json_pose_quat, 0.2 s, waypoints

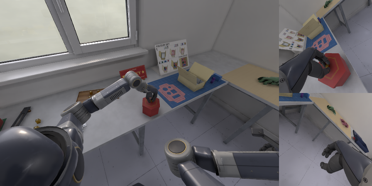R 439 -364 127, 2 -3 -100, 85 -53 4, 21, tips 15 29 124, 24 64 126, 7 65 126, -10 40 66, -22 39 59. L 583 157 105, 3 -1 -100, -85 53 -3, 6, tips 15 -35 124, 24 -56 126, 6 -55 126, -10 -42 57, -22 -41 53. Base. Camera 111 34 605, 68 30 -67, 40 -92 0
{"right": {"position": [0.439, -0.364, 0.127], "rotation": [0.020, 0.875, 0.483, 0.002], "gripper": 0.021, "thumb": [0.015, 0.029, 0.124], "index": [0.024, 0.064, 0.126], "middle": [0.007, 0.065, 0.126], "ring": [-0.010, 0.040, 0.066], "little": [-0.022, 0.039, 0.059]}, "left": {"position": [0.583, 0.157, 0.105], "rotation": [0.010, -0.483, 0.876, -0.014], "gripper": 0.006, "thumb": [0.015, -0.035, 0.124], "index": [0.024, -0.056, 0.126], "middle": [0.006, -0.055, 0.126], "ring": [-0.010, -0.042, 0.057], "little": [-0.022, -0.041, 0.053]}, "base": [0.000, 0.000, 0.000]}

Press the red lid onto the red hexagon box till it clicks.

{"right": {"position": [0.439, -0.364, 0.126], "thumb": [0.014, 0.029, 0.124], "index": [0.024, 0.065, 0.126], "little": [-0.021, 0.039, 0.059]}, "left": {"position": [0.584, 0.157, 0.100], "gripper": 0.000, "thumb": [0.015, -0.042, 0.122], "index": [0.023, -0.052, 0.124], "middle": [0.006, -0.053, 0.124], "ring": [-0.010, -0.041, 0.057], "little": [-0.021, -0.040, 0.053]}}
